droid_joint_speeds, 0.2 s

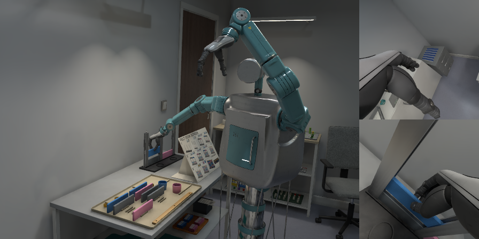R joints 103 109 -140 65 88 -13 26, 171 -804 119, 6 -3 -100, 54 -84 5, 4, tips 17 39 122, 22 58 124, 4 57 123. L joints 127 23 -59 65 74 -116 38, 479 184 705, 0 0 -100, -100 0 0, 96, tips 15 12 123, 21 -106 124, 4 -106 125. Torso joints 426. Base. Camera 1224 1107 750, -54 -82 -18, -84 55 4

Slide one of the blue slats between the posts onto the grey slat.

[1.17, 0.28, -0.48, -0.23, -0.38, -0.34, -0.33, 1.00, 0.000, 0.000, 0.000, 0.000, 0.000, 0.000, 0.000, 0.000, 0.000, -0.03, 0.02, 0.00, 0.05, 0.00, 0.01, 0.03, 0.00, 0.000, 0.000, 0.000, 0.000, 0.000, 0.000, 0.000, 0.000, 0.000, 0.011, 0.000, 0.000, 0.00]
